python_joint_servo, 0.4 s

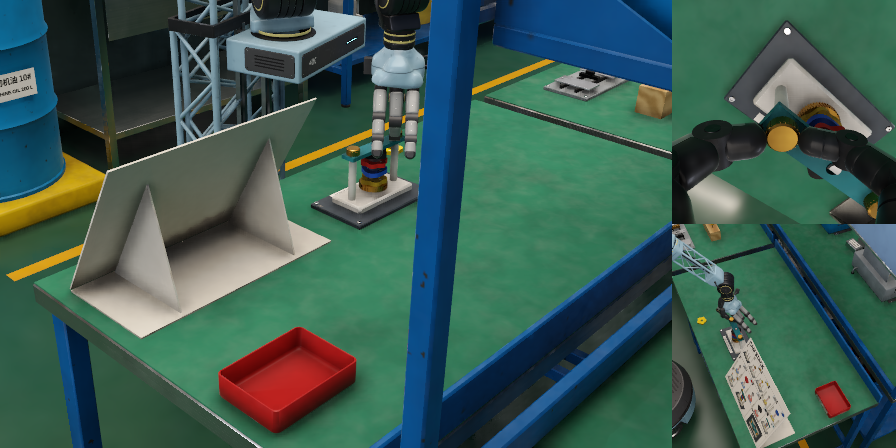R joints 39 24 2 114 -2 41 31, 529 -359 976, 2 -2 -100, 39 -92 2, 23, tips 0 -25 158, 30 125 157, 0 21 160, -30 124 157. Torso joints 485. Base. Camera 1174 -1846 1640, -41 78 -47, 88 47 2
arm.servo_j([0.680, 0.416, 0.036, 1.986, -0.031, 0.715, 0.542])
arm.gripper.move(0.023)
arm.move_thumb(0.000, -0.025, 0.158)
arm.move_index(0.030, 0.125, 0.157)
arm.move_middle(0.000, 0.021, 0.160)
arm.move_ring(-0.030, 0.124, 0.157)
torso.move(0.485)
base.move(0.000, 0.000, 0.000)

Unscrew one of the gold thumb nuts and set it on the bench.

arm.servo_j([0.817, 0.427, 0.198, 1.980, -0.113, 0.722, 0.034])
arm.gripper.move(0.004)
arm.move_thumb(0.000, -0.016, 0.154)
arm.move_index(0.030, 0.112, 0.167)
arm.move_middle(0.000, 0.007, 0.153)
arm.move_ring(-0.030, 0.113, 0.167)
